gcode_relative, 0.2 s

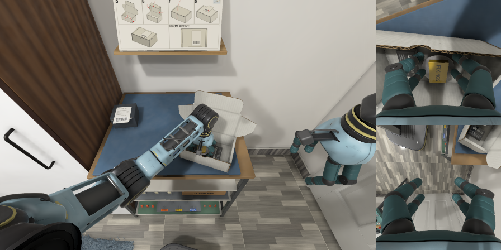R 369 -212 318, 7 2 -100, 96 28 7, 59, tips 18 -37 131, 19 38 131, -19 38 131, -19 -37 131. L 521 53 52, 5 0 -100, 2 100 1, 51, tips 19 34 131, 19 -34 131, -19 -34 131, -19 34 131. Base. Head 14 48. Camera 130 18 648, 65 16 -74, 24 -97 0

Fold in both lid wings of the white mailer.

T1 G91 G1 X5.8 Y2.8 Z-2.9 A1.0 B-1.0 C4.0 S55.3
T1 M100 (thumb) 0.0 4.1 0.0
T1 M100 (index) 0.0 -4.0 0.0
T1 M100 (middle) 0.0 -5.1 0.2
T1 M100 (ring) 0.0 4.2 0.0
T2 G91 G1 X0.4 Y0.0 Z9.2 A0.0 B0.0 C0.0 S49.1
T2 M100 (thumb) 0.0 -2.6 0.0
T2 M100 (index) 0.0 2.7 0.0
T2 M100 (middle) 0.0 2.5 0.0
T2 M100 (ring) 0.0 -2.3 -0.1
